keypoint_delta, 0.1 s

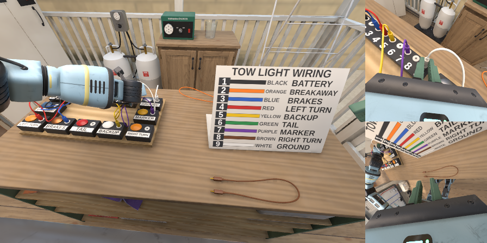R 368 202 216, -57 81 14, 80 58 -15, 21. L -238 402 554, -32 57 75, 92 0 40, 11. Base. Head 5 47. Camera 1345, 0 73 68, 100 0 0

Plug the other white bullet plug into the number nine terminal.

R500500500 L500504500490500496510500504 B500500500
